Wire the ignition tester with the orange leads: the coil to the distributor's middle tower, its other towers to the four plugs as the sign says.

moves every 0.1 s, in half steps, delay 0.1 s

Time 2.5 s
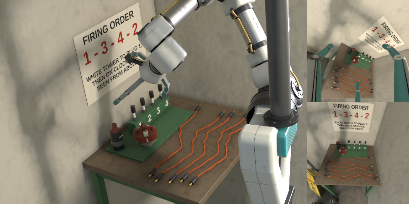C529 R465673598460560569572474565175t500404700i583548700m417548700e545604616

R498502498498498500500t500506500i495497500m505497500
R492510500494498500500t500512500i490494500m510494500
R482522509488494501500t500512500i490494500m510494500
R475536517482490501500t500511500i491495500m509495500
R465552530474486501500t500511500i490495500m510495500
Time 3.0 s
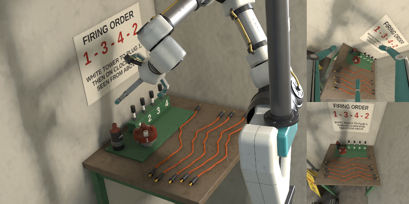C529 R463676599458563566570476567155t500416700i573542700m427542700e545606618

R462566538466484502500t500511500i490495500m510495500
R464574548460482502500t500511500i491495500m509495500
R471580554458480504500t500511500i491494500m509494500e560604607
R483582557458480504500t500511500i491494500m509494500
R495584556458480502500t500511500i490494500m510494500
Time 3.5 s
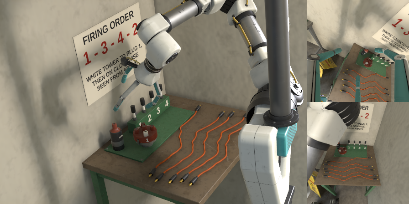C529 R455691607451576542562496579120t500434700i558533700m442533700e551621637

R511584554458478502500t500511500i490495500m510494500
R523586549456478500500t500511500i490494500m510494500
R534586542456480500500t500511500i490494500m510494500
R542586534456480500500t500512500i490494500m510494500
R543586528458480500500t500512500i490494500m510494500
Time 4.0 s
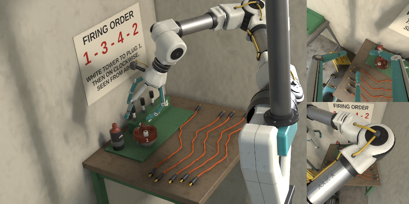C529 R458710616447584509549522584085t500452700i543524700m457524700e570647654

R541588524458480500500t500512500i489494500m511494500
R535588524456480498500t500512500i489494500m511494500
R527590527456480498500t500513500i489494500m511494500
R520590529456480496500t500506500i489494500m511494500e544560500
R514590531458480498500t500506500i495497500m505497500e524546499
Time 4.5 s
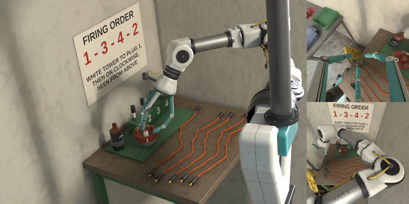C529 R466729619449582474538548579046t500472700i526515700m474515700e588669658

R510590536458480498500t500501500
R506592538458482498500t500509498i493496498m507496498
R504592538460482498500t500502500i498499500m502499500
R502592532464482498500t500505499i493496498m507496498
R499590526468484498500t500497501i502501501m498501501
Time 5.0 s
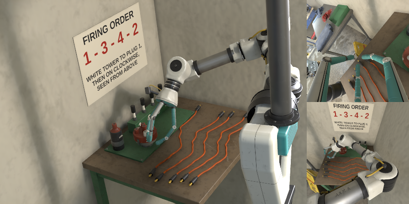C529 R469748625457571444529570565030t500479699i519511699m481511699e588677659

R499588518472486497500
R499584512478490499500
R500580506484492499500e448536501
R500570502490494499500e458530498
R502556498492496498500e464526498
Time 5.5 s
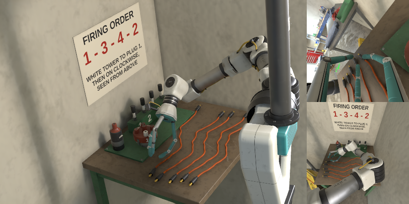C529 R469765628463560429525580555033t500477700i520511700m480511700e577686660

R500540496
R502526496496498500500
hold
hold
hold
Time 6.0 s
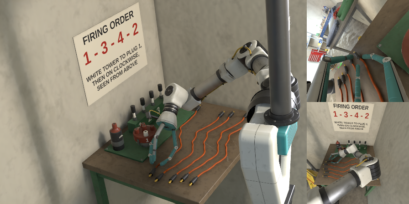C529 R469773628465557425524582552033t500477700i520512700m480511700e571689660

hold
hold
hold
R502496494
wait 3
R499498490
R497502484
R493510476
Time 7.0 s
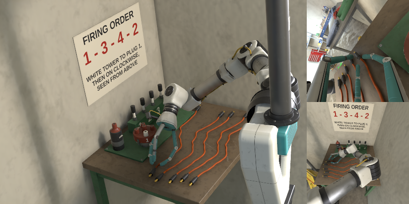C529 R469773627465557426524582552033t500477700i520512700m480511700e572690660

R490520470
R493526474
R495528482
R499524490
R502522494m499503500
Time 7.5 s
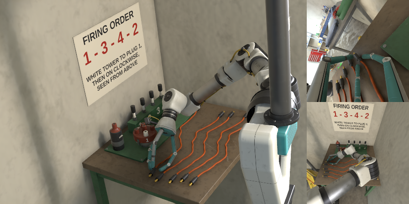C529 R467777623465557425524582551033t500477700i520510699m480510700e570691659

Rt500503500i497503501m503503501
Rt500505500i495504501m504504501
Rt500505500i495505502
Rt500505500i495505502m505505502
Rt500505500i495505502m505505502
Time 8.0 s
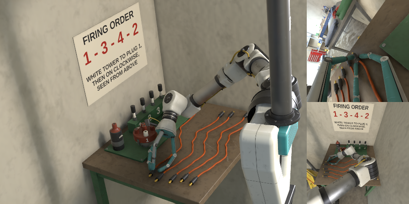C529 R467779623465557425524582551022t500481700i516502698m483502698e569692659

Rt500501500i494504501m505505502
Ri493504501m506504501
Ri497506500m506504500
Ri498506500m507503500
hold
